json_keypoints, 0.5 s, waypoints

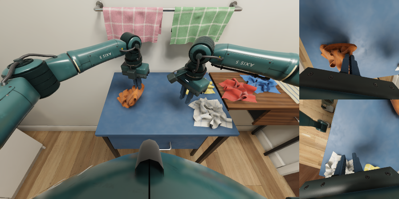R 453 -147 288, 1 1 -100, 82 57 2, 20. L 557 54 263, 0 -6 -100, -33 -94 6, 4. Base. Head 0 48. Camera 108 0 666, 67 0 -74, 0 -100 0
{"right": {"points": [451.6, -148.8, 407.6, 436.6, -158.6, 287.3, 469.6, -135.6, 288.0]}, "left": {"points": [557.2, 61.2, 382.3, 552.6, 42.3, 263.3, 560.6, 64.8, 261.8]}, "base": [0.0, 0.0, 0.000], "head": [-0.002, 0.838]}

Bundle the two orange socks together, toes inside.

{"right": {"points": [451.6, -148.6, 407.5, 436.6, -158.5, 287.1, 469.6, -135.4, 287.9]}, "left": {"points": [558.2, 169.6, 388.4, 556.4, 121.7, 278.0, 559.5, 140.4, 271.6]}, "base": [-0.2, -0.2, 0.000], "head": [-0.002, 0.837]}
